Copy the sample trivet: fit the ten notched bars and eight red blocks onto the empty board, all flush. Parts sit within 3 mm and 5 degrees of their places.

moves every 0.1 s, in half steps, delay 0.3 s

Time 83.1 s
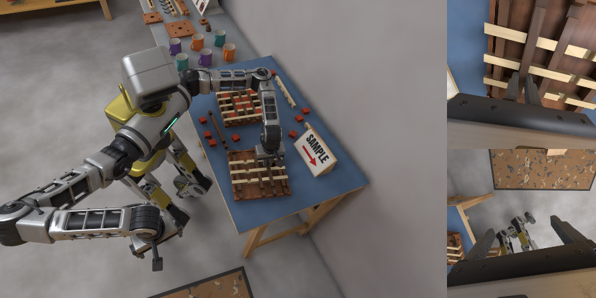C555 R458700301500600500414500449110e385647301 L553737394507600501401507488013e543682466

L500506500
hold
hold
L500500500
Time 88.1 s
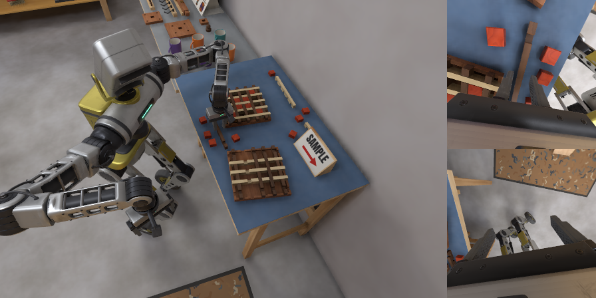C555 R451700320500600500424500435110e380647307 L501734441500600500406500465032e500682513

L501500498
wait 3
L500518500
L499536502
L501542503500498500500
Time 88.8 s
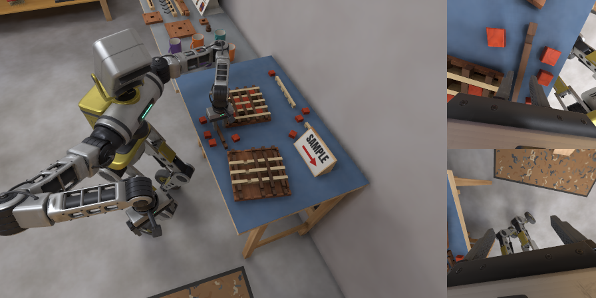C555 R451700320500600500424500435110e380647307 L501734441500600500406500465032e500682513

L502534501
L500520500
hold
hold
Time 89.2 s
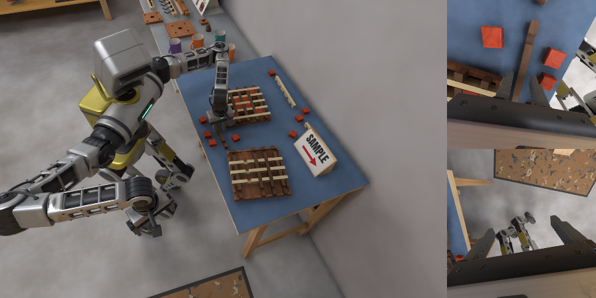C555 R451700320500600500424500435110e380647307 L501740441500600500407500464032e499685513

hold
L500500500500500500468
hold
hold
hold
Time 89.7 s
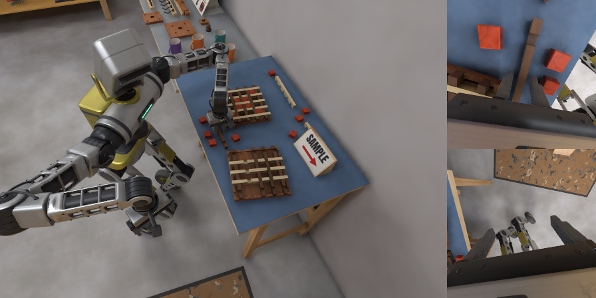C555 R451700320500600500424500435110e380647307 L501742441500600500407500464032e499686514

L500488500
L500470500
L502446497
L505426489501502498500
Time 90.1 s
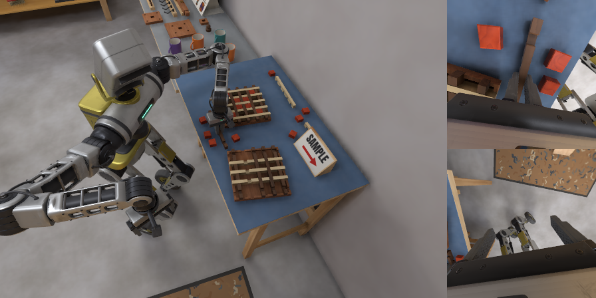C555 R451700320500600500424500435110e380647307 L501742441500600500407500464013e499686514

Re500500500 L517430465501504498500e522462461
L532452435501508496500
L545476412503510492500
L549492403503512492500
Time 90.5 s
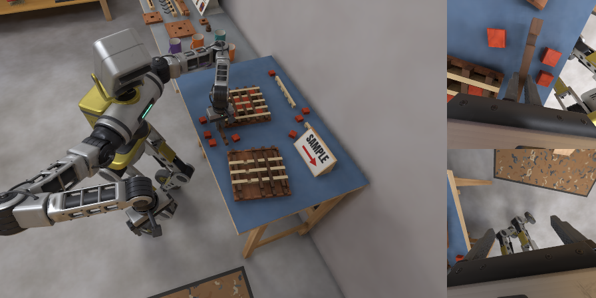C555 R451700320500600500424500435110e380647307 L502730440501600500406501465013e502680510

L549502400501512491500
L551504401501512491500
L552504400502510489500
L552504400500510490500
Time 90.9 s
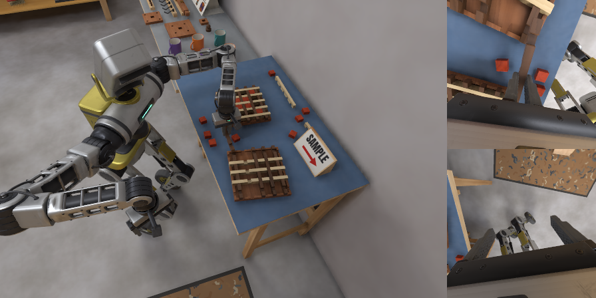C555 R451700320500600500424500435110e380647307 L510725424504600502404504471013e508677495

L551504401500512490500
L550502406500512490500
L544506414501510491500
L538512427500508493500
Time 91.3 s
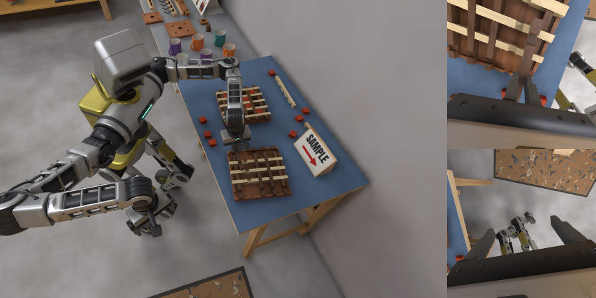C555 R451700320500600500424500435110e380647307 L520726403510599503403510479013e510677473

L529520447499506494500
L519528469499504494500
L509524487
L503512495
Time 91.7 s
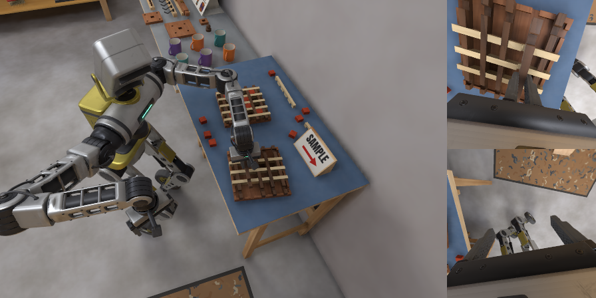C555 R451700320500600500424500435110e380647307 L529727384515599503402515486013e507676453

hold
hold
hold
L499504502
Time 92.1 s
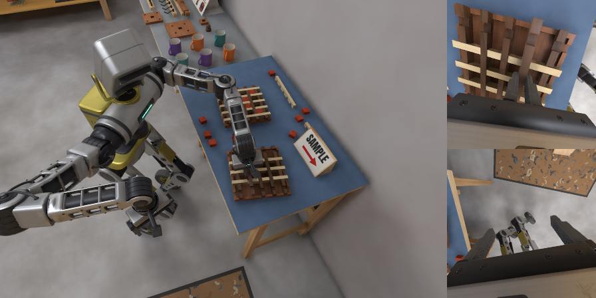C555 R451700320500600500424500435110e380647307 L532731380518598502402518488013e505678449

L501508503
L501510503
L501510503
L499512502
L500512500
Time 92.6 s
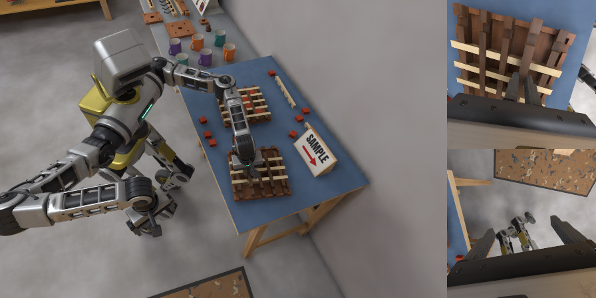C555 R451700320500600500424500435110e380647307 L532732380518598502402518488013e505679449

L500510500
L500508500
L500508500
L498506499
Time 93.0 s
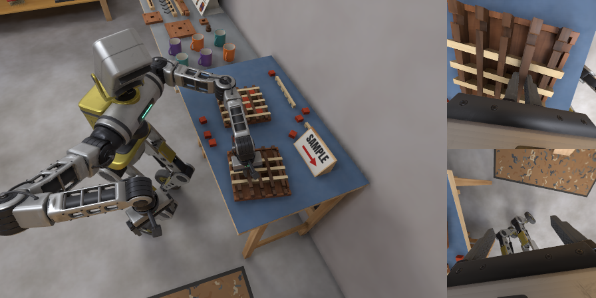C555 R451700320500600500424500435110e380647307 L532735380518598502402518488013e506680450

L498504499501500503500
L500506500498500506500
L498506499499500509500
L496502499500500507500
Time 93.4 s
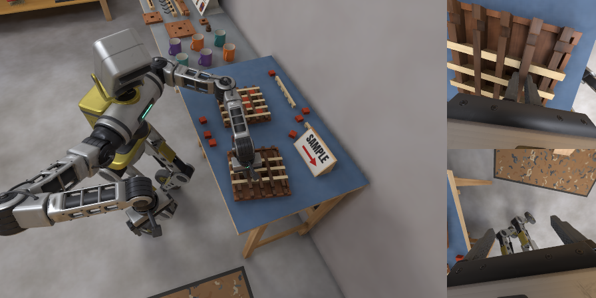C555 R451700320500600500424500435110e380647307 L532736380518598502402518488013e506681449

L496502499500500507500
L494502501499500509500
L496504499499500512500
L496506499499500512500
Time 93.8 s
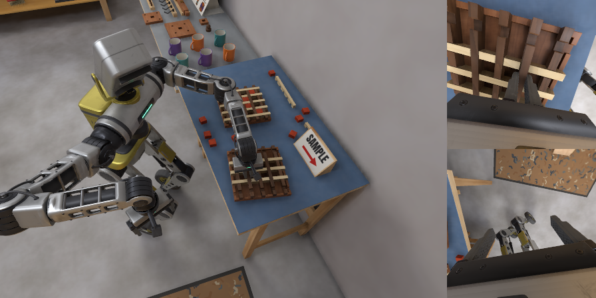C555 R451700320500600500424500435110e380647307 L532737380513599501402513488013e505682449

L498506499499500512500
L498506499498500511500
L500506500499500509500
L500506500
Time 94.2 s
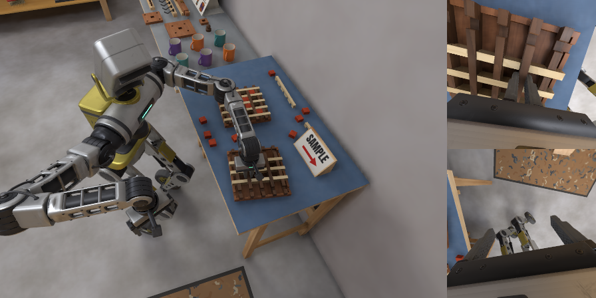C555 R451700320500600500424500435110e380647307 L532738380506600501401506488013e505683448

L500504500501500503500
hold
hold
L500500500
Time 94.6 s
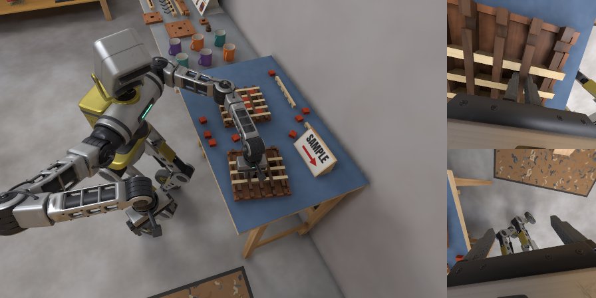C555 R451700320500600500424500435110e380647307 L532739380500600500401500488013e505684447

hold
hold
hold
L500500500500500500519
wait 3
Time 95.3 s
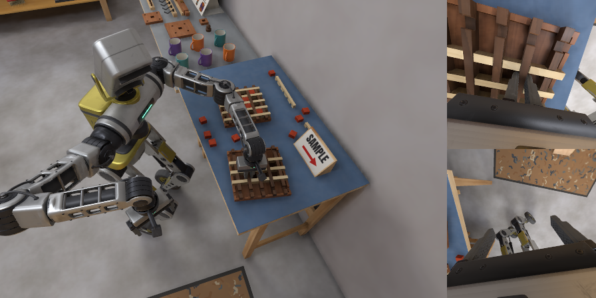C555 R451700320500600500424500435110e380647307 L532738380500600500401500488013e505684447

L500498500
L500484500
L500464500
L501440506
L500426517500498500500
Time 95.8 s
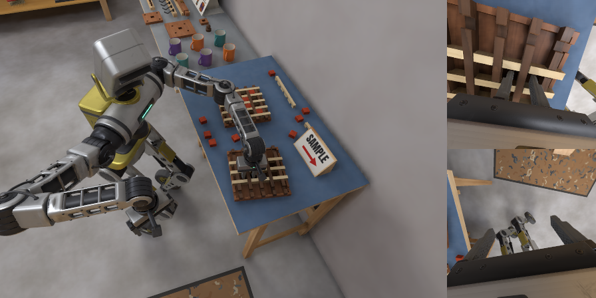C555 R451700320500600500424500435110e380647307 L532738380500600500401500488032e505684447

L499438550499492502500
L497460583501488503500
L498484605501484503500
L496496609499484504500
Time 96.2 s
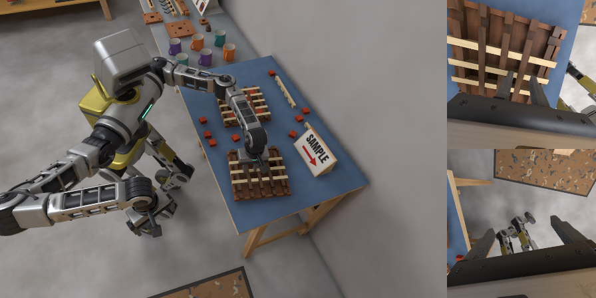C555 R451700320500600500424500435110e380647307 L532725383500600499401500487032e505678449

L496504611499484504500
L496504611501484506500
L495506610501484506500
L495506610499484504500
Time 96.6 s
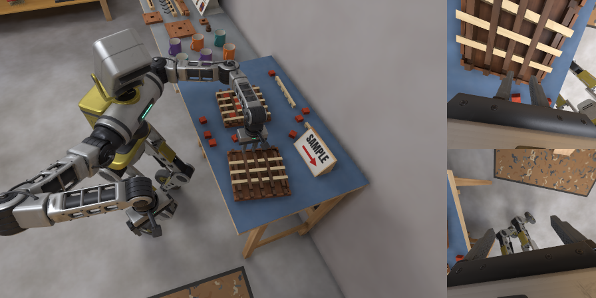C555 R451700320500600500424500435110e380647307 L531722405498600499403498476032e510677470

L496504611499484504500
L498502610499484504500
L496504609499484504500
L496504609499484504500
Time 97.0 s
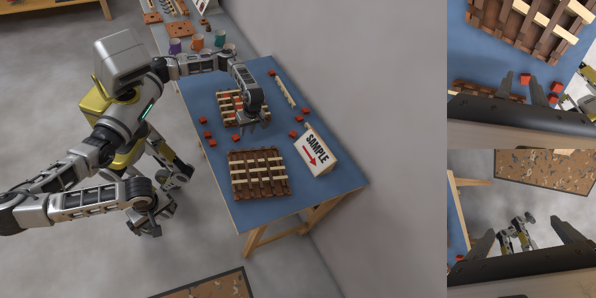C555 R451700320500600500424500435110e380647307 L530723428496600498407495464032e508679493

L496502609499484504500
L495502606499484504500
L495506599499484504500
L496512587499486502500
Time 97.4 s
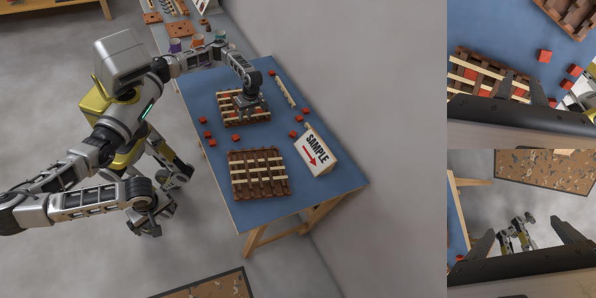C555 R451700320500600500424500435110e380647307 L530723451493600496412492454032e500680513

L499522562499492502500
L500530539501494503500
L501524520
hold
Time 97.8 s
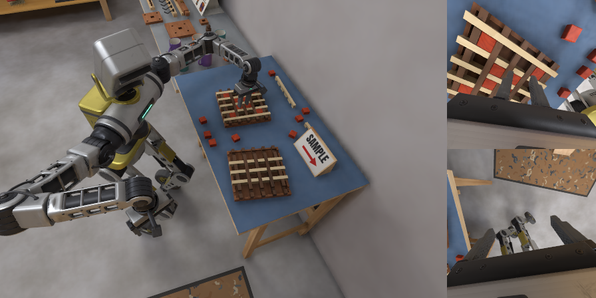C555 R451700320500600500424500435110e380647307 L529725471492599494417490444032e488681528

hold
hold
hold
hold
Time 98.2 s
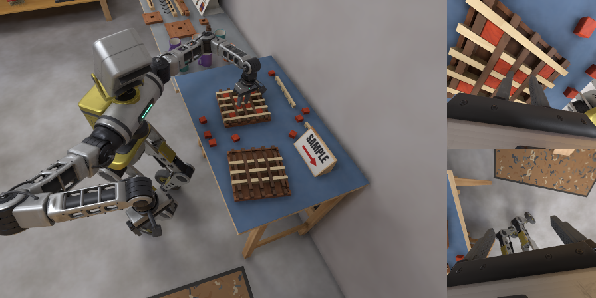C555 R451700320500600500424500435110e380647307 L529729475491599494419489443032e485682531

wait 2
B501500498
B504500490
B508500478
B513500465
R498500499 L499500497 B518499453
B522499443
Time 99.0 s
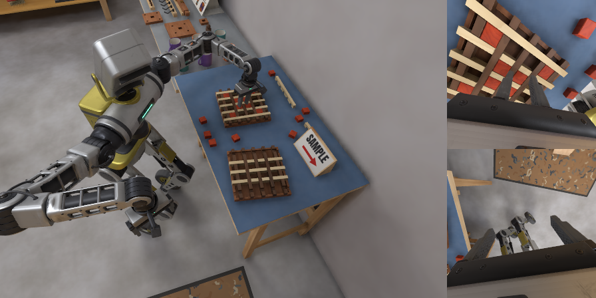C555 R450700319500600500423500437110e378647307 L531729472491599494418489445032e490682528

B524498435
B526498429
R498500499 L501500498 B528498424
B529498422
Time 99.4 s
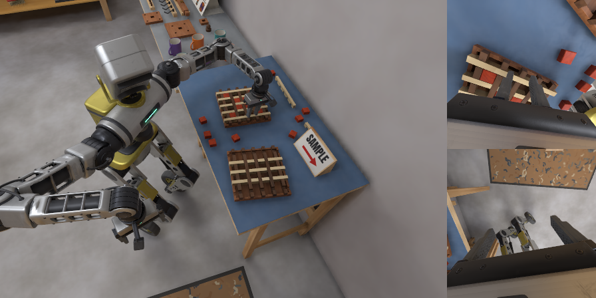C555 R442700311500600500416500447110e370647308 L541729454490599495411489455032e506682515

B529498422
B529498424
L499500502498502499500 B527498428
B524498434
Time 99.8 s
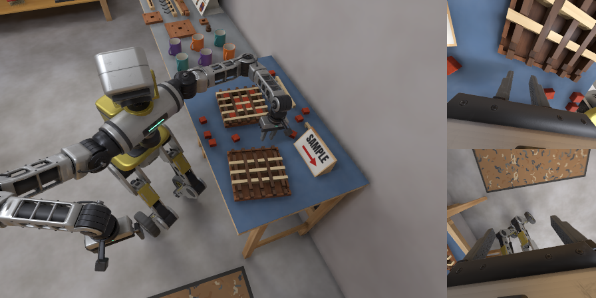C555 R426700301500600500406500466110e355648314 L554729418489599498404489476032e534682486

B521499442
B518500452
R502500501 L502500501500498500500 B514500463
R502500501 B509499475
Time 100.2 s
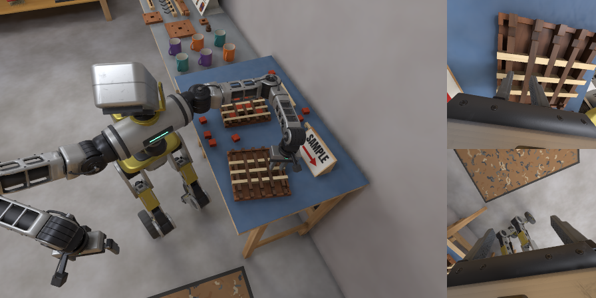C555 R409700294500600500401500487110e342648322 L559729381489599500401489498032e554682452

B504499488
R503500499 L499500504
hold
hold
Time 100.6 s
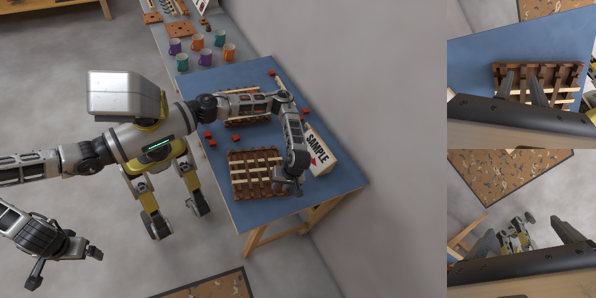C555 R400700292500600500400500499110e337647328 L559729361489599501401489509032e562682432

R498500499
hold
hold
L502482501
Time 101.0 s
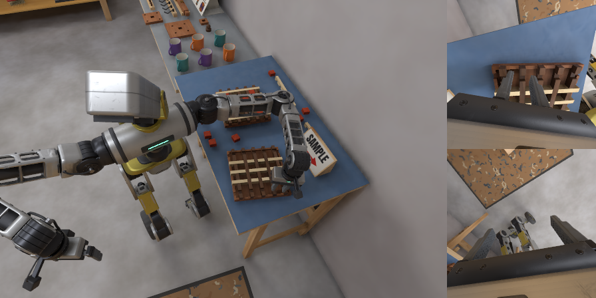C555 R400700292500600500400500499110e337647328 L559729361489599501401489509032e561682432

L505464506
L521460529
L542470553
L557480573
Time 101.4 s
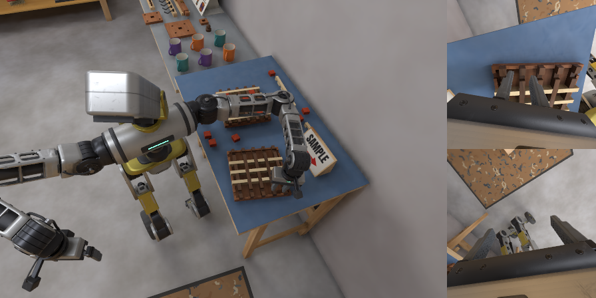C555 R399700292500600500400500499110e337647328 L559726361489599501401489509032e562681432

L564484580
L564484583500496500500
L563486582501490503500
L562486579501478506500
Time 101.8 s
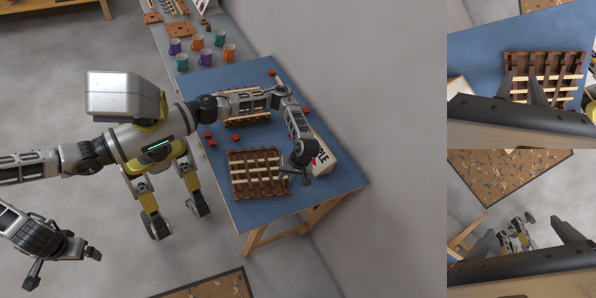C555 R399700292500600500400500499110e337647328 L566721371489599501401489509032e560680440

L559486577501470506500
L557486576501466506500
L558486574500464507500
L558486574500462507500
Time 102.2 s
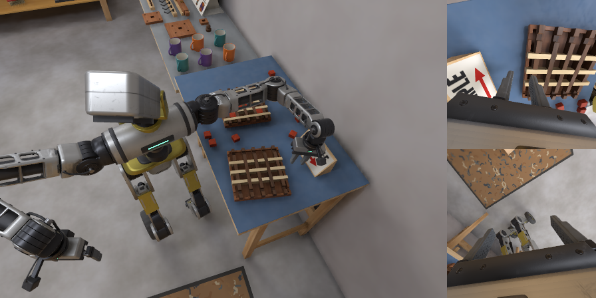C555 R399700292500600500400500499110e337647328 L580718388487599499401487501032e556680451

L560486575500464507500
L561486578499474504500
L558488574499484502500
L541492550500492500500
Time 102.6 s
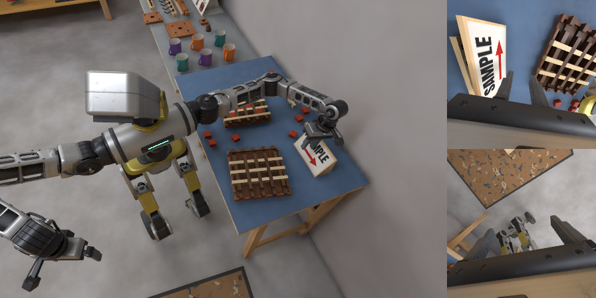C555 R399700292500600500400500499110e337647328 L593714404482598495405482475032e553679457

L522494525
L513496513
L511498512
L511500512
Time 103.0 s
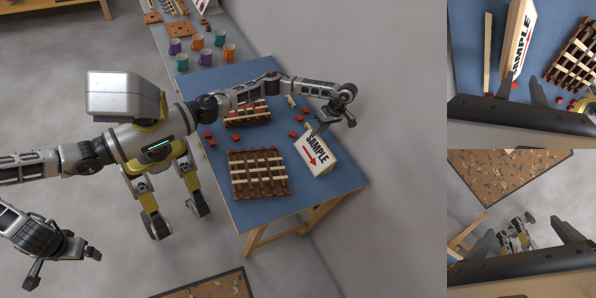C555 R399700292500600500400500499110e337647328 L604712419480598491410478462032e554679456

L512500511
L510498510
L509498511
L510496514e503498495
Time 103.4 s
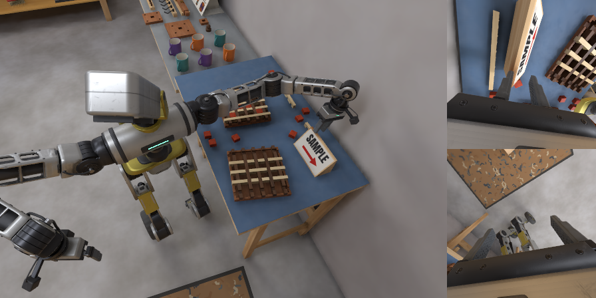C555 R399700292500600500400500499110e337647328 L606711422481598492410479462032e554679455

L511496515e502498494
L511496515e501498496
L510498514e501498496
L519500525
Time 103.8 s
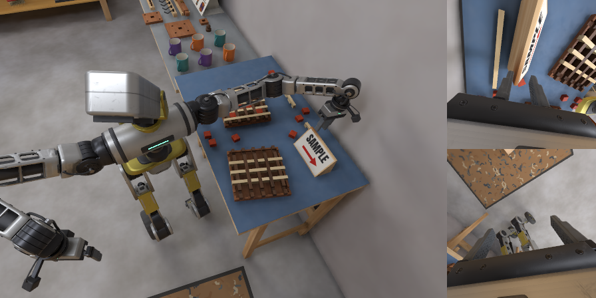C555 R399700292500600500400500499110e337647328 L609711425481598492410479462032e555678453

Re502500501 L536506544e509466477
L540520552e511460469
L536552546
L529578546
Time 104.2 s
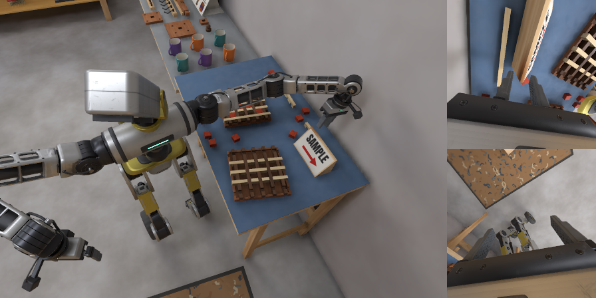C555 R399700292500600500400500499110e337647328 L612710428481598492410479462032e556678452

L518592537
L506586519
L501560503
L500538500
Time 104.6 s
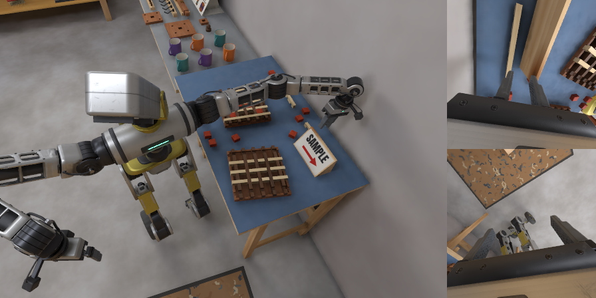C555 R399700292500600500400500499110e337647328 L616719433480598492410478463032e557675449

L500520500
hold
hold
L500518500
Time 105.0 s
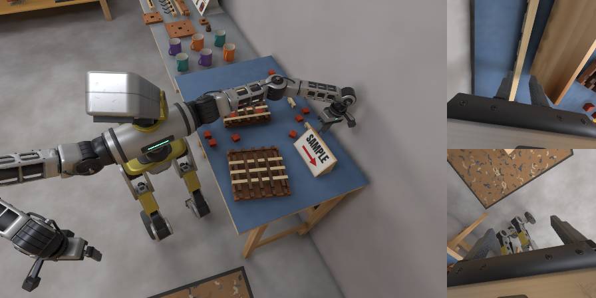C555 R399700292500600500400500499110e337647328 L617734435481598492410479462032e556678450

L500536500
L499542502
L499534502
L500518500
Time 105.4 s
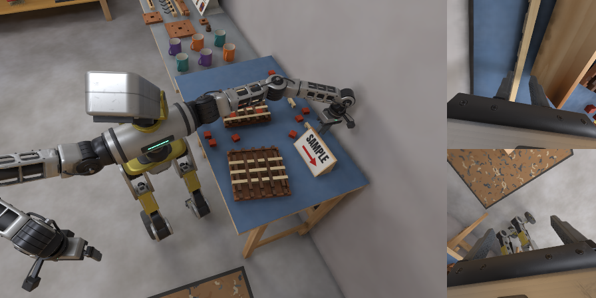C555 R399700292500600500400500499110e337647328 L617735435481598492410479462032e556679450

hold
L500500500
hold
L500500500500500500468
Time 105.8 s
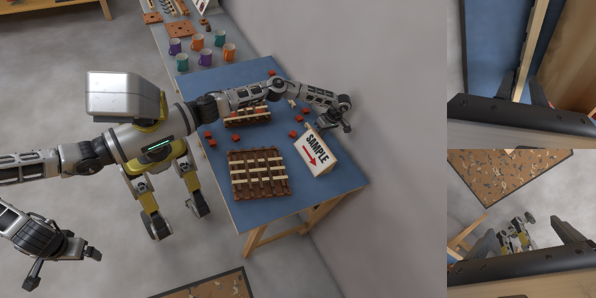C555 R399700292500600500400500499110e337647328 L617742436481598492410479462032e557680450

hold
hold
hold
hold
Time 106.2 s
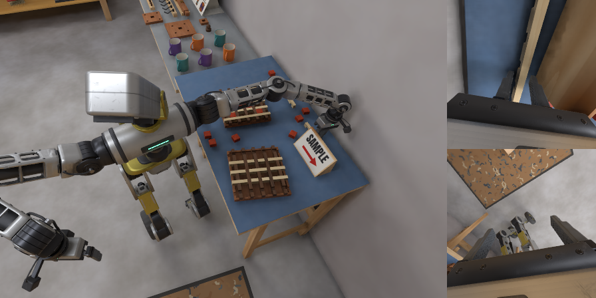C555 R399700292500600500400500499110e337647328 L617742435481598492410479462031e557680450

hold
hold
Re498500499 Le498510503
hold
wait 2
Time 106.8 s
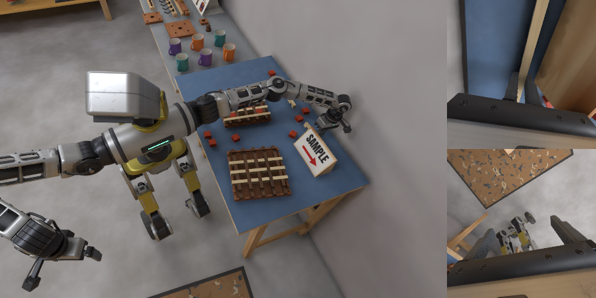C555 R399700292500600500400500499110e337647328 L617742435481598492410479462013e557680450

hold
Re500498500 Le499510502
hold
hold
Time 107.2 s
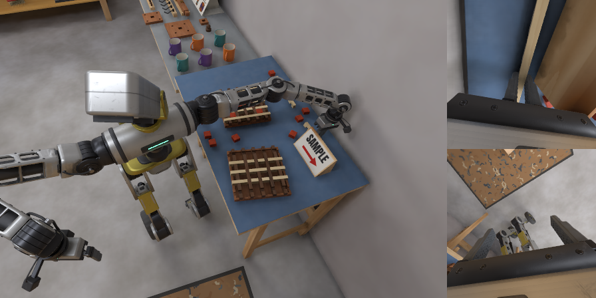C555 R399700292500600500400500499110e337647328 L617742436481598492410479462013e556681450

hold
hold
Le501504503
Le500506500
